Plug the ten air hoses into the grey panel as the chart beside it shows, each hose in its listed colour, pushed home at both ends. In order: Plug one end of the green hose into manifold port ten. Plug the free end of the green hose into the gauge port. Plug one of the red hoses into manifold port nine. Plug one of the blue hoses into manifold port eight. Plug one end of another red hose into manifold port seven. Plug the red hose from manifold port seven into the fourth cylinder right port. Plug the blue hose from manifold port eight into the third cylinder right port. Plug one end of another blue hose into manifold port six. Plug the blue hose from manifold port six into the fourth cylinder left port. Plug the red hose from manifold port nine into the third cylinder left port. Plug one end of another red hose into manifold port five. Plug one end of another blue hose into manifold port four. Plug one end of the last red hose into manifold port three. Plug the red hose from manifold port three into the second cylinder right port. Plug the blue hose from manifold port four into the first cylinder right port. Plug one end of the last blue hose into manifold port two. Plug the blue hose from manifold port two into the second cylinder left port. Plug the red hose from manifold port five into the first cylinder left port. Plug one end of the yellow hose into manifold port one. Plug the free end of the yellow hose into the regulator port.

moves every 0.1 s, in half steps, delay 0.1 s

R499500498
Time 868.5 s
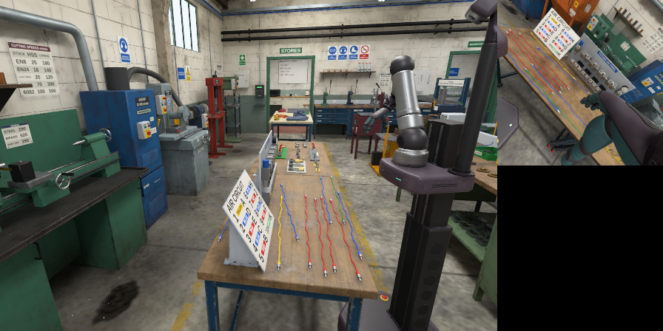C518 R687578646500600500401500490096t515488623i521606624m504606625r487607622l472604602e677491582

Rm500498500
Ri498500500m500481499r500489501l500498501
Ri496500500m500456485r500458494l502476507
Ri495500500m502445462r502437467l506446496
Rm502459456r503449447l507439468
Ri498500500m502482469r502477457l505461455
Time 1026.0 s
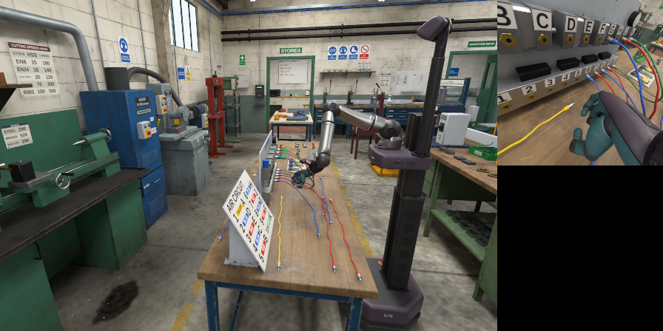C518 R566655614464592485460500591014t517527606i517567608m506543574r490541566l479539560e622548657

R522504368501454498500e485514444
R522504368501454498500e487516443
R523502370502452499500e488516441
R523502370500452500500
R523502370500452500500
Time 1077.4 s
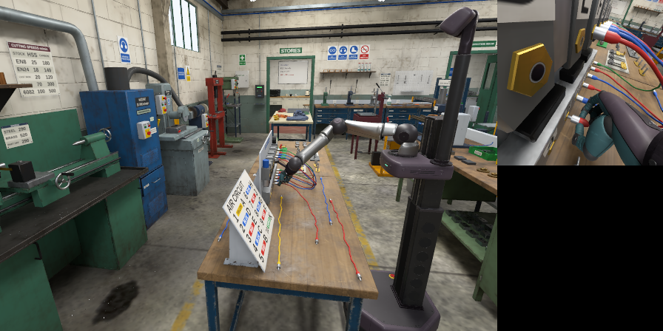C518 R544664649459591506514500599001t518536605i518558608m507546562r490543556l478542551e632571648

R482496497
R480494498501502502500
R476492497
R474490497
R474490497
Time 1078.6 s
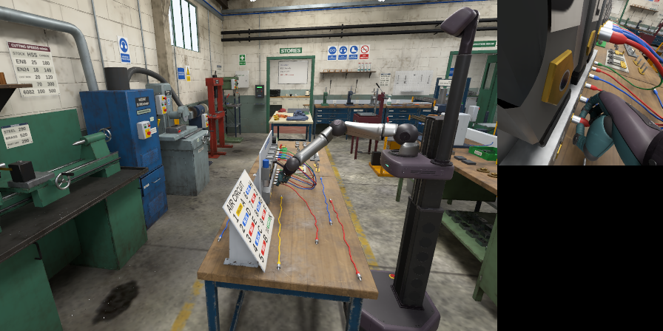C518 R541664649459591507517500599001t517536605i518558608m507546562r490543556l478542551e630573645

R506496498
R510498499
R510498499
Rt503523484
hold
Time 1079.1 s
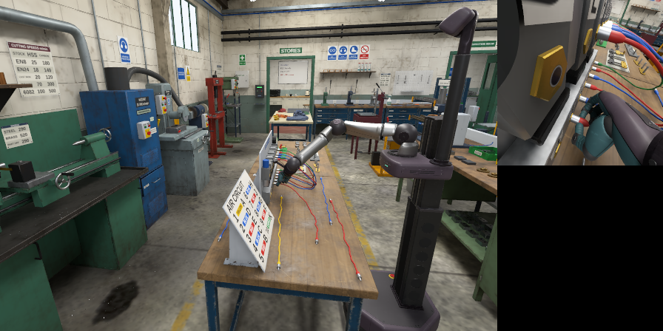C518 R542664649458591507516500599001t519536605i518558608m507546562r490543556l478542551e630572646

hold
R504496499t501513493i503487493
R502498499t500500499i500499500
Rt500498500i500502500
R502498499t500496501i499504500
R504492501t499491501i499509499m500499503r500499502l500499501
R508486500t499490501i499509499m500498507r500497504l501498505
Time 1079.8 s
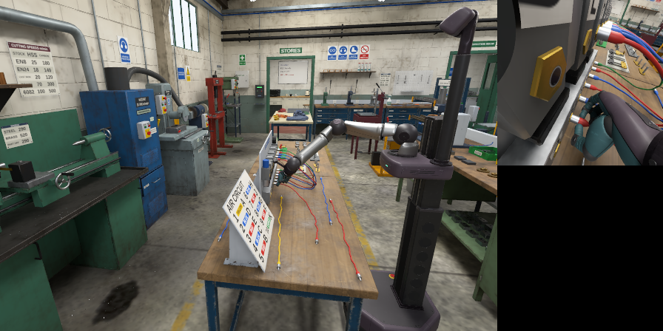C518 R542664649458591507516500599005t519533606i518560608m507546562r490543556l478542551e631572646

R520472498t499495500i499505500m500498507r500499505l500499503
R534464494t500500499i500501500m500499507r500499503l501498505e517470522
R555456487500498500500m500500505r500500502l500500503e529458535
R571456480500494500500t500501500r500500502
R581464463500486500500m500500502r500500502l500500502
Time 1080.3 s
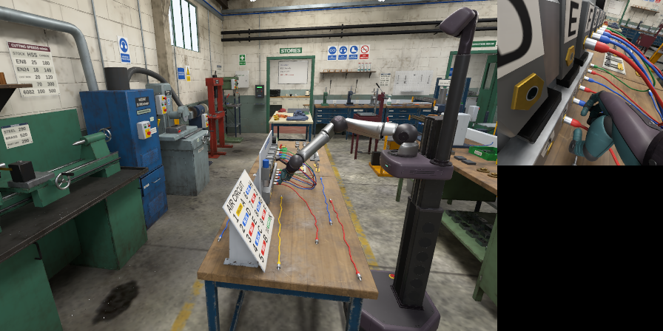C518 R546659648458591507516500599015t518526606i517568608m507543572r490541561l478540556e633567650

R580474446500478500500r500500502
R572488428499466498500r500500502
R562496416499458498500r500500502l500500501
R555502408499452498500r500500502
R552504405499452498500l501499501e510480505
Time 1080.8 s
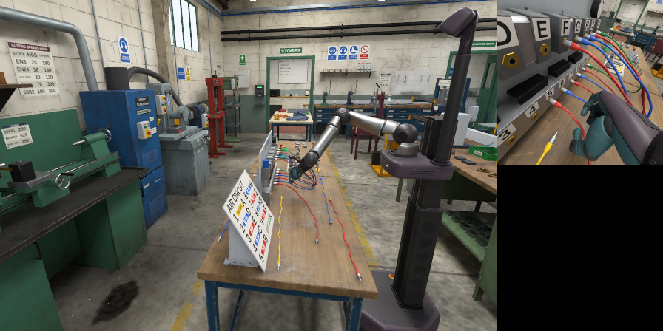C518 R560654639458591501502500600014t518526607i517568608m507543574r490541564l478540558e640556655

R552502403499450498500r500499501e507486502
R552504403499450498500e501490498
R552504403500450500500e498490494
R552504403500450500500e496492493
R552504403500450500500e496494493
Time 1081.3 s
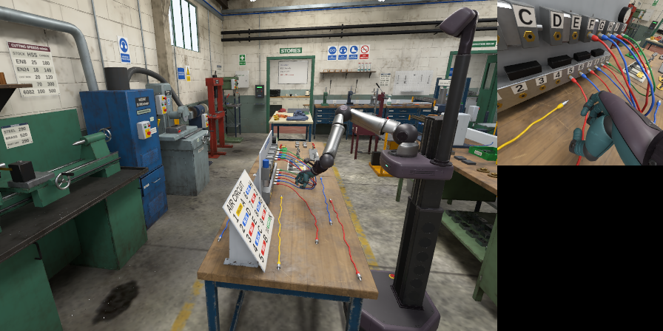C518 R572655616462591485464500593014t518526607i517568608m507543574r490540566l479539560e641553655

R552502403499450498500e493496490
R550502403499450498500e489498485
R550502403499450498500e490500486
R550504403500450500500
R550504403500450500500
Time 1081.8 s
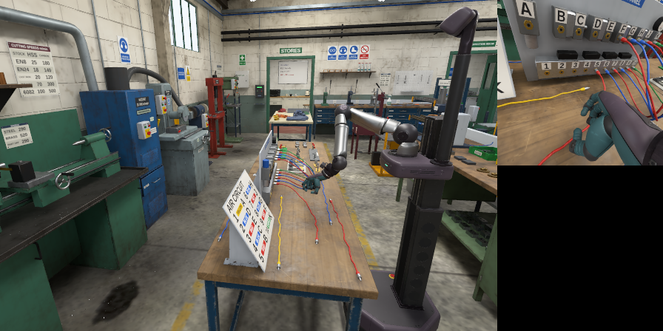C518 R583656595470592473433500574014t518526607i517568608m507543574r490540566l479539560e639552653

R549504401500450500500
R551504401500450500500
R552504403502450499500e477508472
R550504403502450499500e476510470
R547508408500454500500
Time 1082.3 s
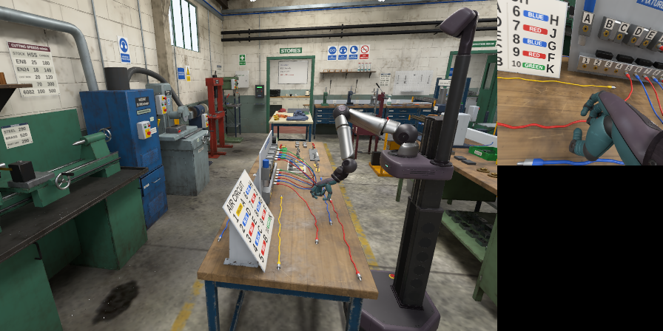C518 R592657576480592465413500549014t518526607i517568608m507543574r490540566l479539560e635552647

R541516416500458500500
R534532433500466500500
R525548453500476500500
R515562474500486500500
R509566489e486570494
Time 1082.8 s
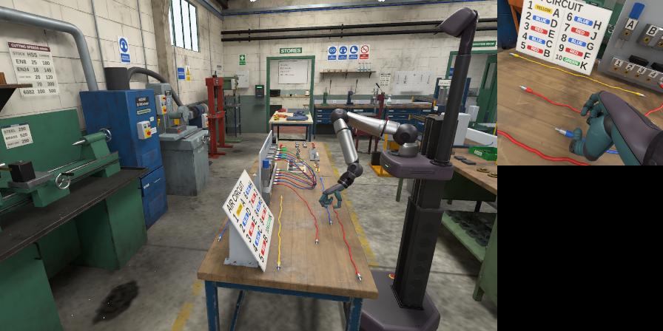C518 R602662558492592462402500519014t518526607i517568608m507543574r490540566l479539560e629557641

R504554499
R502538501
R502520501
hold
hold
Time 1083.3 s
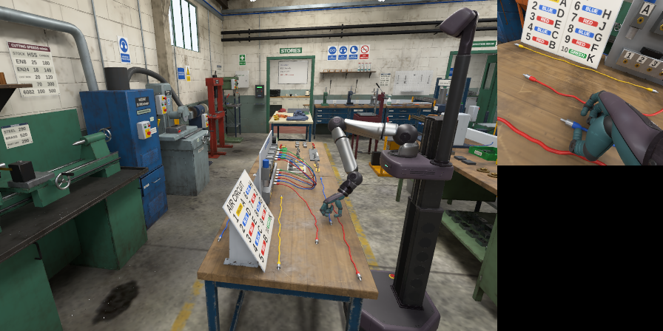C518 R603672556494592462401500516014t518526607i517568608m507543574r490540566l479539560e627568640

hold
hold
R501504498t500502499i500498499
R500510494500498500500t500508497i501493497m500500498r500501498l500501498
R499518490t500503499i501497499m499500500r500501500l500501500
R498524488500496500500t500508497i501492497m500500498r500500498l500500498
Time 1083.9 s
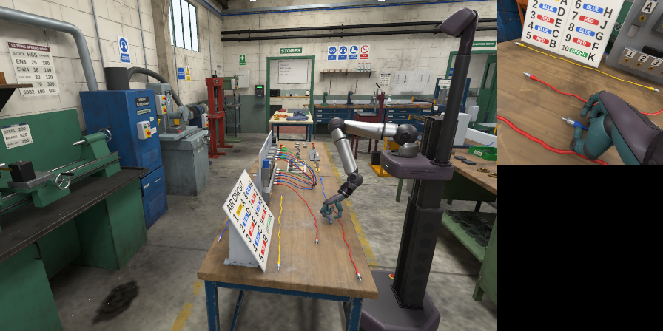C518 R603674556494592462401500516008t518531605i518564606m507543573r490541565l479539559e627569639

R500526492t500499501i500500501m500500501r500500501l500499501
R501526496t501504499i501495499m500500499r500500499l500500499
R502522499t500496503i499504503m500500502r500500502l500500501
R502516501t500496502l500500501
hold
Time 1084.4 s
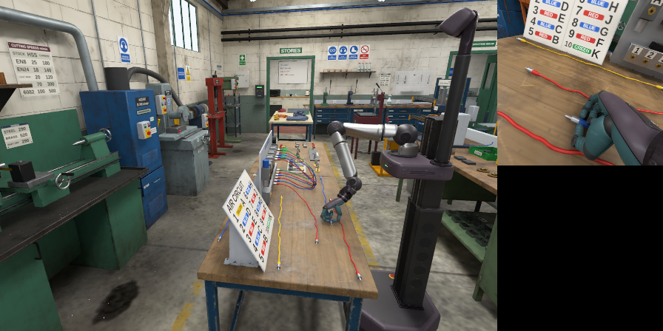C518 R602679554494592462401500514003t518534605i519560606m506543573r490541565l479539558e625573637

hold
hold
hold
Rt499504501i500496501
hold
Ri500495500
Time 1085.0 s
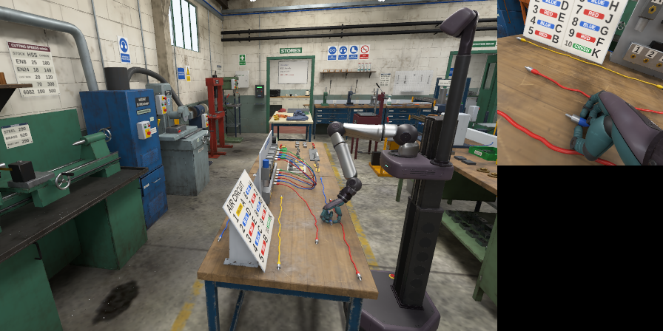C518 R602680554494592462401500514008t518530606i518563608m506543574r490540566l479539560e625574637

Rt500503500i501494500
Rt499501500i500499500
Rt500505497i501493496m500500499r500500499l500500499
Rt501513492i503487491m500500497r500500497l501500497
Rt502519488i504481487
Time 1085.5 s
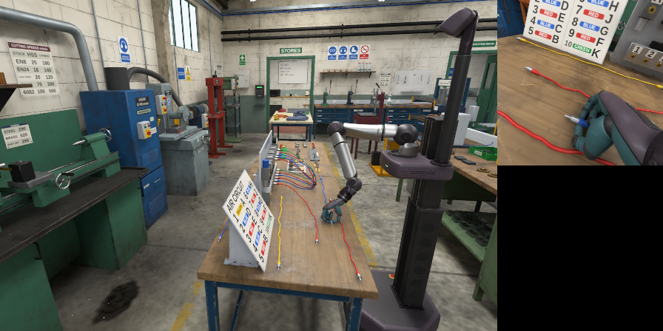C518 R602680554494592462401500514002t518534606i518559608m506543574r490540566l478539559e625574637

Ri504483489m500500497r500500497l501501497
Rt502517491i504483491m500500497r500500497l501500497
Rt501513494i502487494m500500497l500500498
Rt501512494i502488494m500500497r500500497l500500498
Rt501514492i502486492m500500497r499500497l500500498
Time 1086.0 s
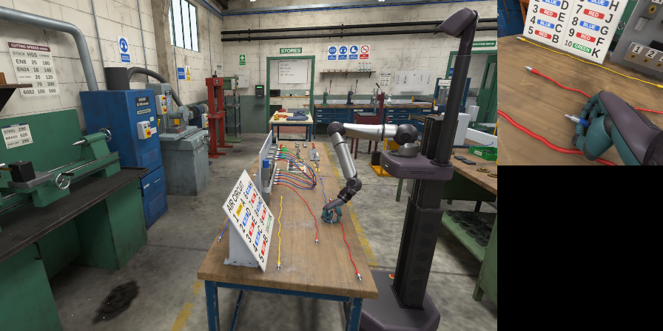C518 R602680554494592462401500514000t518535605i519557607m507543570r491540562l479539555e625574637

Rt502516490i499484489m500500497l500501498
R502502501t503518489i497483489m500500497r500501497l500501498
Rt503519489i501481488m500500497r500501498
Rt503519489i503482488m500501498l500501499
Rr500501499l500501499
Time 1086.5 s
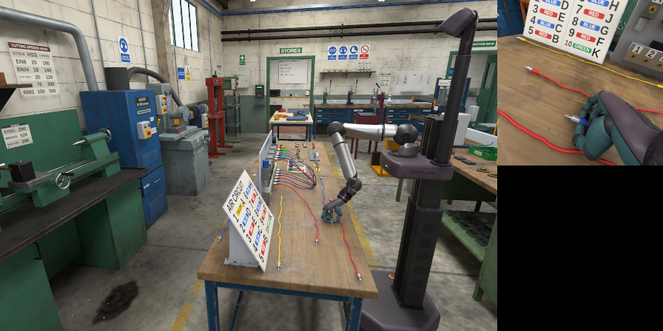C518 R602680554494592462401500514000t518535605i519557607m507543564r490541557l479540552e625574637

hold
hold
Rm500501499r499502499
R501498498t503521486i504480486
R500490492t503522486i504479486
R497476478498502501500t504522486
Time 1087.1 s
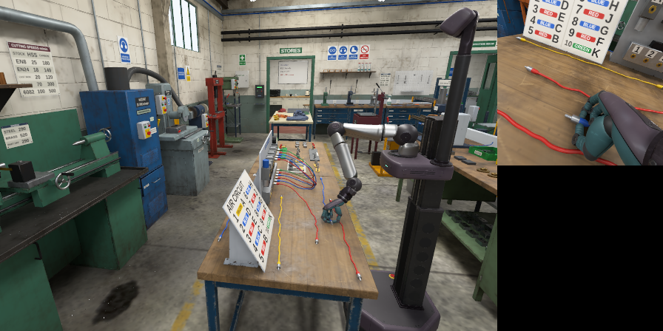C518 R602680554494592462401500514001t518535605i519557607m507545563r490543556l478541551e625574637

R494456460499502502500t503518489i503482489l500501500e489478478
R491438442498504507500t503514492i503486492m500501499r500501498l500501499
R485426423496506514500t502510495i502490495
R480422408493510519500t502509495i502490495m500500499r500500499
R477420396491512526500t501510495m500499500r500500501e474504420
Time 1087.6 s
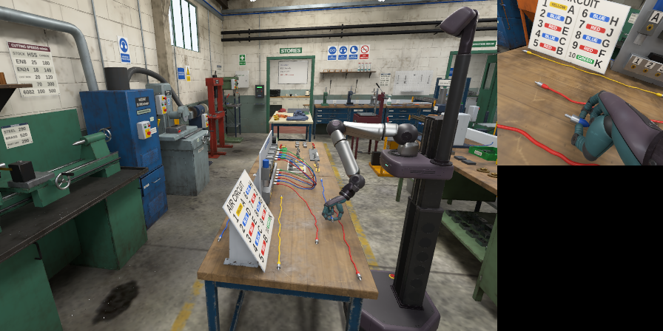C518 R600670544489591460402496517002t519535606i520557608m507546562r490544554l478543550e623571631

R474418393490516530500e474514410
R471418392489516533500t501511494i501489493m500500501r500500501l501499501e477516405
R471418390489518533500t502514493i502486492e480516400
R471418390489516533500t502516491i503484490
R472420389489516533500t502514493i503487492
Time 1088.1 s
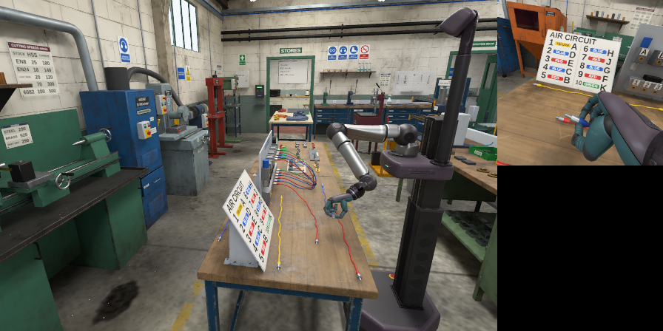C518 R592653521466584457407477528002t519535605i518557608m507545562r490543556l478542551e618572613

R472422389489516533500t501511495i502489494
R471420392489518533500t501510495i502490494
R471416398487516531500e509506393
R471406413485516527500t501511495i502489494e511496413
R471396433484512522500t501510495i502490494e510484443
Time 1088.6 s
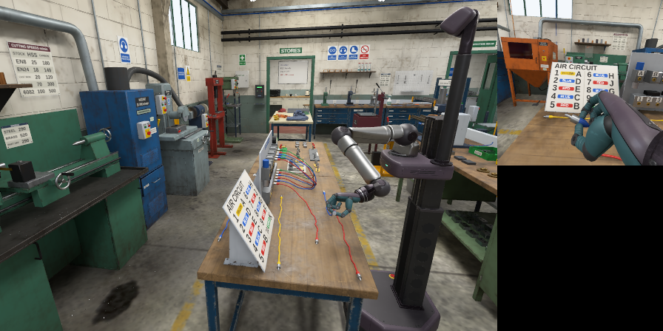C518 R585636498444570456418460541002t519534606i518557608m507545562r490543556l478542551e617573589

R472380456479510515500e506464473
R471372480478508511500e502454501
R470366492475506508500e501452516
R471362501475504506500e501450525
R473362500474504504500e502448529
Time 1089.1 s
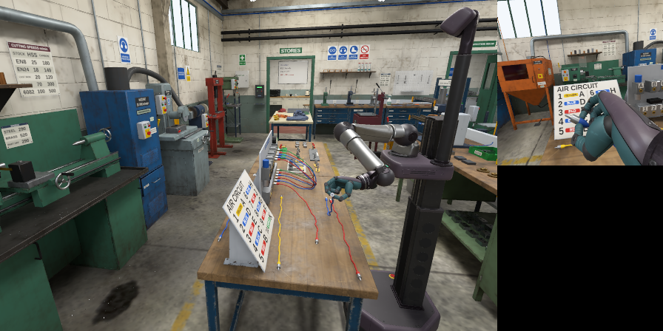C518 R578610490434557451425460553002t519534606i518557608m507545562r490543556l478542551e619566584

R473360500474504504500e505452522
R471360501474504504500e506454519
R471360501475504506500e507456517
R471360502475504506500e508458512
R473360502475506506500
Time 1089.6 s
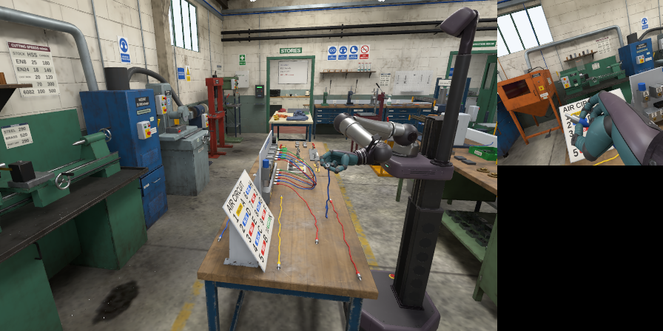C518 R571581489432546443428469562002t519534606i518557608m507545562r490543556l478542551e619556589

R473360500474506504500
R473360500474504504500
R472360498474504504500e512464492
R473360500474504504500e512468490
R473360500474504504500e514468483
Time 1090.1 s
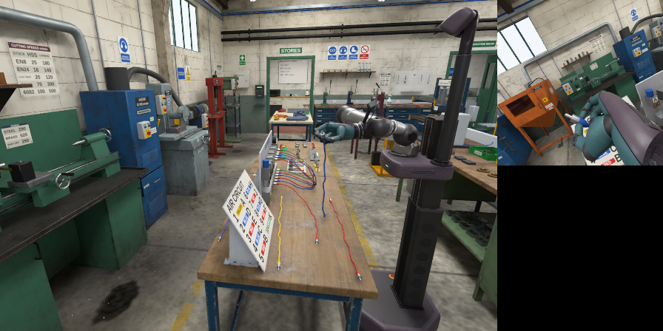C518 R565552489428533439431479569002t519534606i518557608m507545562r490543556l478542551e622547590

R473362500475504506500e515466481
R473362502475504506500e518466476
R473362502475506506500e520466469
R477374507474506504500e518472469
R480396517478506503500t501511495i502489493
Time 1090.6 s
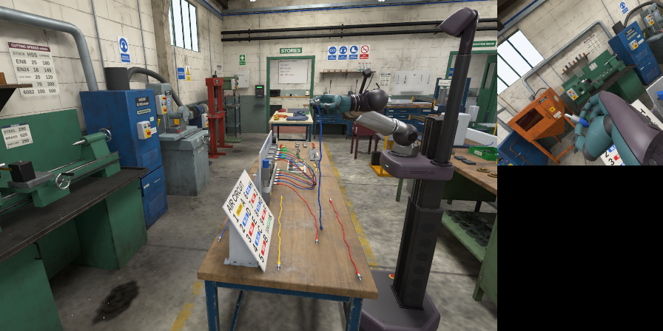C518 R558523488425520436434490574002t519534606i518557608m507545562r490543556l478542551e625540586

R487438533484508501500t501514493i503486491
R494482556492510500500t501510496i502490494
R501528577499512498500
R505562593503514497500
R510582601506516494500t501510495
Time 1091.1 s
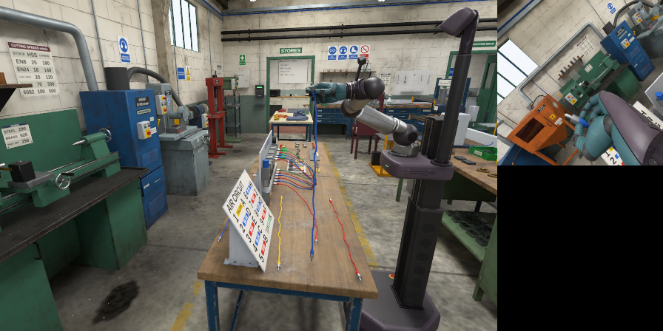C518 R555516497421515440439496579002t519534606i518557607m507545562r490543556l478542551e626537588

R513590603508516493500t501513493i502488492e487524579
R515592602510518491500t501515492i503486491e489528574
R516594602509520489500t502518490i502483489e491528566
R518596601510524486500t504520489i499482488e495524558
R520596599512526484500t505522487i503480486e496522549
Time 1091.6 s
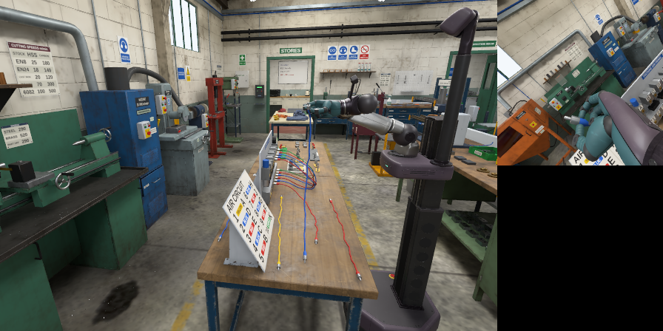C518 R557535519416522451449495586001t517535606i519557607m507545562r490543556l478542551e624541605

R520598599511526482500t505523486e498524547
R519598597511526482500e497528545
R520600599511526482500e505510543
R519598597513528481500e516480539
R519596597513528481500e526454532
